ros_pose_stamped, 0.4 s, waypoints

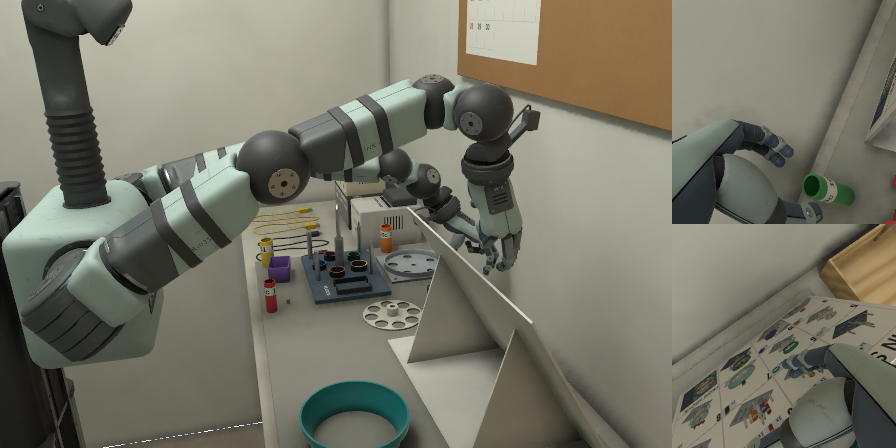R 633 -161 301, 8 72 -69, 19 -69 -70, 81, tips 13 -11 103, 20 89 104, 5 90 105, -8 34 55. L 722 114 112, 1 0 -100, -92 38 0, 47, tips 13 -9 104, 20 -69 105, 5 -69 105, -8 -34 55. Base. Camera 285 -908 620, 15 93 -35, 98 -18 -5
right_pose: {position: {x: 0.6327, y: -0.1615, z: 0.3013}, orientation: {x: -0.915, y: -0.072, z: -0.075, w: 0.389}}
right_gripper: {position: 0.0806}
right_thumb: {thumb_x: 0.0126, thumb_y: -0.0106, thumb_z: 0.1032}
right_index: {index_x: 0.0199, index_y: 0.0889, index_z: 0.1043}
right_middle: {middle_x: 0.0052, middle_y: 0.0896, middle_z: 0.1053}
right_ring: {ring_x: -0.0082, ring_y: 0.0340, ring_z: 0.0553}
left_pose: {position: {x: 0.7222, y: 0.1141, z: 0.1123}, orientation: {x: -0.557, y: 0.831, z: -0.001, w: 0.003}}
left_gripper: {position: 0.0472}
left_thumb: {thumb_x: 0.0127, thumb_y: -0.0095, thumb_z: 0.1045}
left_index: {index_x: 0.0197, index_y: -0.0692, index_z: 0.1053}
left_middle: {middle_x: 0.0052, middle_y: -0.0693, middle_z: 0.1050}
left_ring: {ring_x: -0.0084, ring_y: -0.0336, ring_z: 0.0555}
base: {forward: 0.0000, left: 0.0000, turn_left: 0.000}

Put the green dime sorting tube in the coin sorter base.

right_pose: {position: {x: 0.6327, y: -0.1615, z: 0.3012}, orientation: {x: -0.916, y: -0.072, z: -0.075, w: 0.389}}
right_thumb: {thumb_x: 0.0125, thumb_y: -0.0103, thumb_z: 0.1033}
right_middle: {middle_x: 0.0053, middle_y: 0.0896, middle_z: 0.1053}
right_ring: {ring_x: -0.0079, ring_y: 0.0334, ring_z: 0.0555}
left_pose: {position: {x: 0.7208, y: 0.1146, z: 0.0902}, orientation: {x: -0.556, y: 0.831, z: -0.001, w: 0.003}}
left_gripper: {position: 0.0249}
left_thumb: {thumb_x: 0.0127, thumb_y: -0.0218, thumb_z: 0.1045}
left_index: {index_x: 0.0197, index_y: -0.0569, index_z: 0.1053}
left_middle: {middle_x: 0.0052, middle_y: -0.0571, middle_z: 0.1051}
left_ring: {ring_x: -0.0084, ring_y: -0.0335, ring_z: 0.0548}
base: {forward: -0.0002, left: -0.0002, turn_left: 0.000}
